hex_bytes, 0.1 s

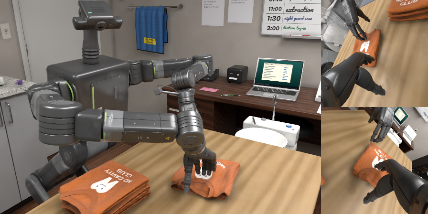R 90 494 732, -3 100 -6, 45 7 89, 96, tips 15 -12 123, 21 104 125, 4 107 125, -12 107 122, -28 103 103. L 83 484 975, -4 98 17, -24 -18 96, 96, tips 15 10 124, 21 -104 125, 4 -103 126, -13 -104 122, -28 -103 103. Base. Camera 543, -1 34 94, 100 2 0

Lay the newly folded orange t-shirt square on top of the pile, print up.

8218067E58008008000007FF82D80A8007C580F7FF7D08007FB7D08058027D281A7C97DA7DF80D7FB8390AC7FF7C780680083380480082880080C8358007FC821810800800800
